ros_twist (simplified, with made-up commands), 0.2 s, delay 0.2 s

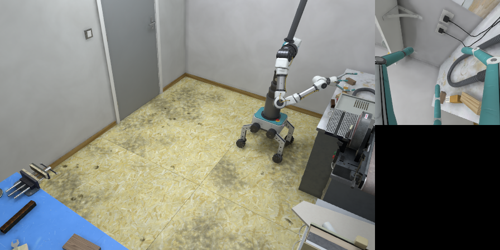R 589 36 232, 78 62 -3, -10 8 -99, 133, tips 0 -73 200, 63 36 199, -63 36 199. Base. Camera 690 -2523 1384, -45 66 -60, 82 57 1

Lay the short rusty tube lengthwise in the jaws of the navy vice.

twist: {linear: {x: -0.035, y: -0.020, z: -0.107}, angular: {x: -0.67, y: 1.06, z: -0.24}}
gripper: {position: 0.133}
thumb: {thumb_x: 0.000, thumb_y: 0.000, thumb_z: 0.000}
index: {index_x: 0.000, index_y: 0.000, index_z: 0.000}
middle: {middle_x: 0.000, middle_y: 0.000, middle_z: 0.000}
cmd_vel: {linear: {x: 0.000, y: 0.000}, angular: {z: 0.00}}
